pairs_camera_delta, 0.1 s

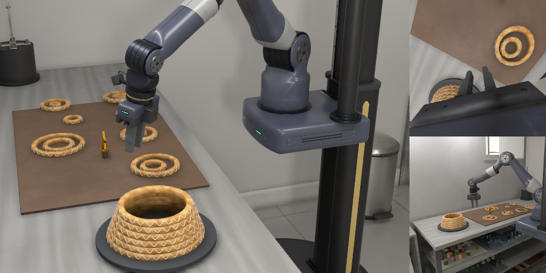R -170 19 1471, -16 87 46, 46 -35 82, 24. Base. Camera 725, 0 -92 -39

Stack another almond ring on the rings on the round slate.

position x=-37 y=-19 z=+50 rotation rx=-0.9 ry=+0.6 rz=-1.4 | base forward=+0 left=+0 turn_left=+0.0
